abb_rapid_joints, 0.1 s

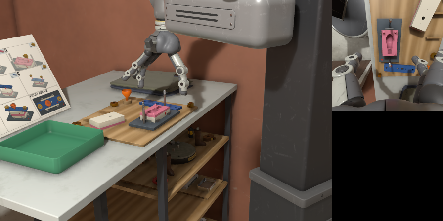R joints 51 69 48 105 -78 51 -5, 549 -71 121, -5 13 -99, 91 42 1, 140, tips 0 -83 176, 30 125 157, 0 80 178, -30 125 157. Torso joints 959. Base. Camera -502 586 470, 79 -51 -33, -55 -84 -3
MoveAbsJ [50.6,68.8,48.3,105.5,-77.8,51.1,-5.4], vmax, fine, tool0;
g_MoveTo 139.8;
Set_thumb [0.0,-83.0,176.1];
Set_index [30.3,124.7,157.0];
Set_middle [0.0,80.1,178.4];
Set_ring [-30.3,124.8,156.6];
Set_torso [959.3];
Set_base [0.0,0.0,0.0];

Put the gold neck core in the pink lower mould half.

MoveAbsJ [51.0,69.2,48.4,104.9,-78.9,51.8,-4.8], vmax, fine, tool0;
g_MoveTo 131.9;
Set_thumb [0.0,-78.5,176.1];
Set_index [30.3,124.7,157.2];
Set_middle [0.0,75.6,178.4];
Set_ring [-30.3,124.8,156.7];
Set_torso [958.2];
